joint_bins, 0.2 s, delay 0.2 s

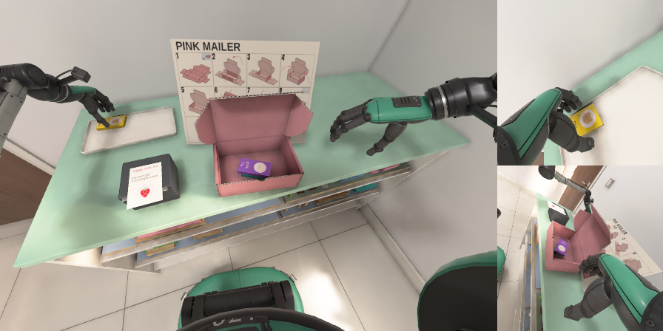R joints -10 67 36 120 109 -76 -44, 414 -310 152, 8 15 -99, 46 87 17, 81, tips 16 -1 125, 21 95 125, 4 94 126, -13 95 122, -28 96 107. L joints 67 38 -27 55 48 -63 6, 719 402 52, 3 -12 -99, -99 -13 -2, 68, tips 15 -5 125, 21 -88 125, 4 -88 125, -12 -89 122, -27 -90 109. Torso joints 169. Base. Head -8 42. Camera 175 -12 440, 57 -10 -81, -14 -99 3

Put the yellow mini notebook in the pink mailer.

128 128 128 128 128 128 128 214 128 128 128 128 128 128 128 128 128 128 128 128 128 128 128 126 126 128 123 128 133 126 180 128 128 128 128 128 128 128 128 128 128 128 128 128 128 128 128 128 128 128 128 128
